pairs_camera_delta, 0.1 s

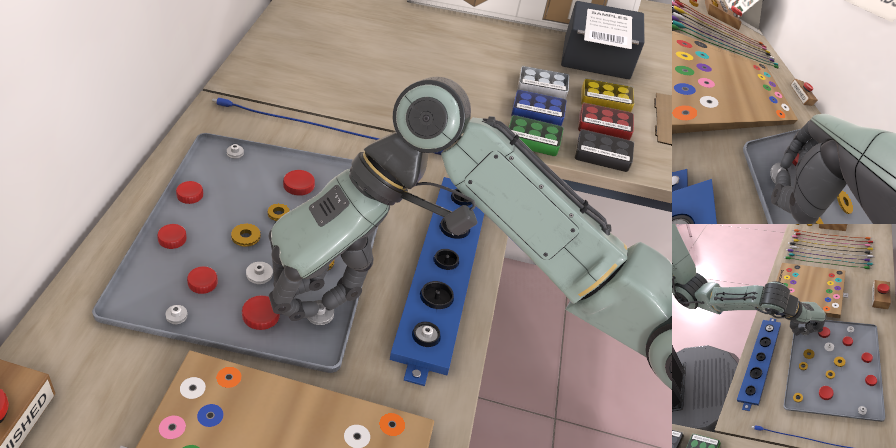R -22 97 853, -6 72 69, -92 24 -32, 0, tips 23 42 129, 25 67 132, 8 52 84, -13 49 75. Camera 681, 5 -72 -69

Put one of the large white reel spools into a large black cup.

position x=+12 y=-11 z=-7 rotation rx=-0.1 ry=+0.1 rz=-0.1 thumb thumb_x=+0 thumb_y=+4 thumb_z=-2 index index_x=+1 index_y=-4 index_z=-2 middle middle_x=+0 middle_y=+0 middle_z=-3 ring ring_x=+0 ring_y=+1 ring_z=-2
